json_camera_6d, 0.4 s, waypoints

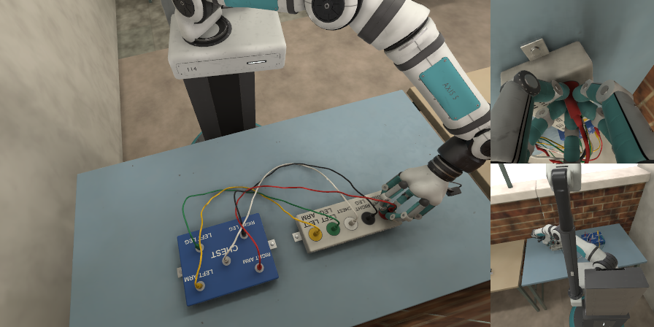R 374 125 637, -41 70 58, -70 17 -70, 16, tips 0 -19 143, 13 -3 145, 8 12 143, -9 12 143, -14 -3 145. Base. Camera 1522, -5 -46 -89
{"arm": {"position": [0.374, 0.125, 0.637], "rotation": [0.590, 0.692, -0.416, -0.695, 0.174, -0.697], "gripper": 0.016, "thumb": [0.000, -0.019, 0.143], "index": [0.013, -0.003, 0.145], "middle": [0.008, 0.012, 0.143], "ring": [-0.009, 0.012, 0.143], "little": [-0.014, -0.003, 0.145]}, "base": [0.000, 0.000, 0.000]}

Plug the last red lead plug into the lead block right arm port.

{"arm": {"position": [0.375, 0.120, 0.628], "rotation": [0.586, 0.699, -0.409, -0.787, 0.373, -0.491], "gripper": 0.017, "thumb": [0.000, -0.019, 0.142], "index": [0.014, -0.004, 0.145], "middle": [0.008, 0.012, 0.143], "ring": [-0.009, 0.012, 0.142], "little": [-0.014, -0.004, 0.145]}, "base": [0.000, 0.000, 0.000]}
